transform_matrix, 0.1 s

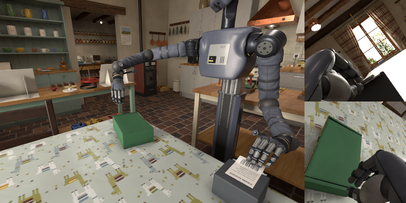R 594 -300 156, 0 0 -100, 46 89 0, 5, tips 15 37 124, 21 56 125, 4 57 125, -12 58 122, -27 60 109. L 455 361 85, 86 -10 -50, -50 6 -87, 0, tips 15 -40 124, 21 -53 125, 4 -53 125, -12 -51 122, -28 -49 109. Base. Camera 974 506 433, -57 -76 -30, -80 60 -1
right matrix: -0.889 0.459 0.003 0.594 0.459 0.889 0.000 -0.300 -0.003 0.001 -1.000 0.156; gripper: 0.005; thumb: 0.015 0.037 0.124; index: 0.021 0.056 0.125; middle: 0.004 0.057 0.125; ring: -0.012 0.058 0.122; little: -0.027 0.060 0.109
left matrix: -0.118 -0.496 0.860 0.455 -0.993 0.058 -0.103 0.361 0.001 -0.866 -0.500 0.085; gripper: 0.000; thumb: 0.015 -0.040 0.124; index: 0.021 -0.053 0.125; middle: 0.004 -0.053 0.125; ring: -0.012 -0.051 0.122; little: -0.028 -0.049 0.109
base: 0.000 0.000 0.000

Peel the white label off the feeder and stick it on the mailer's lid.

right matrix: -0.888 0.459 0.004 0.594 0.459 0.888 0.000 -0.296 -0.003 0.002 -1.000 0.156; index: 0.021 0.057 0.125; middle: 0.004 0.058 0.125; little: -0.027 0.059 0.109
left matrix: -0.118 -0.498 0.859 0.457 -0.993 0.058 -0.102 0.362 0.001 -0.865 -0.501 0.106; thumb: 0.016 -0.047 0.122; index: 0.021 -0.049 0.124; middle: 0.005 -0.051 0.124; ring: -0.012 -0.050 0.121; little: -0.028 -0.050 0.109
